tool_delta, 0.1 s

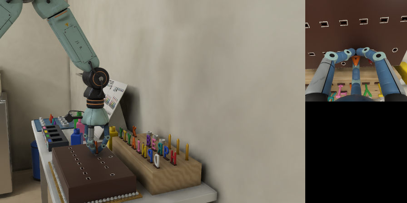R -198 345 984, -2 100 -1, 14 2 99, 6, tips 0 -11 146, 9 4 146, -11 6 147. Base. Camera 433, 0 17 98, 100 -2 0

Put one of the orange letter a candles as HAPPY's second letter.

R500500505500500500494t500502499i498500499m503497499 B500500500
